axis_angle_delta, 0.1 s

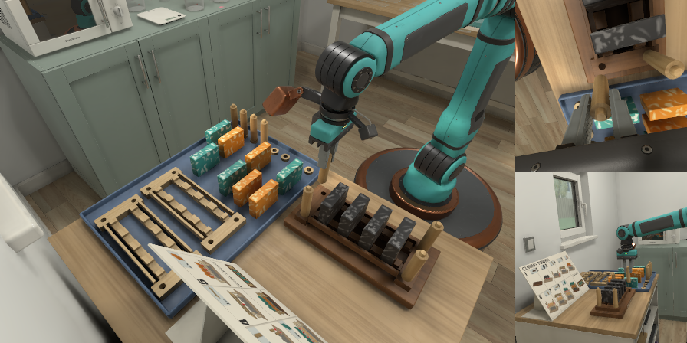R 663 -141 948, 0 -1 -100, 100 7 0, 21. Camera 1153 128 1436, -50 -51 -70, -71 71 -1

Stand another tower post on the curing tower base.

position: 0.4 1.4 -1.5; rotation: 0.94 -0.33 -0.09 0.4; gripper: 0.0
